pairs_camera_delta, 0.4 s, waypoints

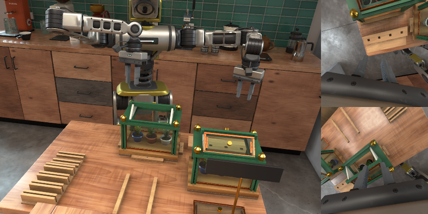R -118 -109 1103, -7 96 26, -86 -19 48, 32. L 353 -48 1121, -5 89 46, -83 -29 47, 35. Base. Camera 735, 5 -89 -46

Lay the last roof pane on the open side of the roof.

R: position x=-101 y=+39 z=-29 rotation rx=+5.8 ry=+23.7 rz=+7.8 | L: position x=+0 y=+0 z=+0 | base forward=+0 left=+0 turn_left=+0.0
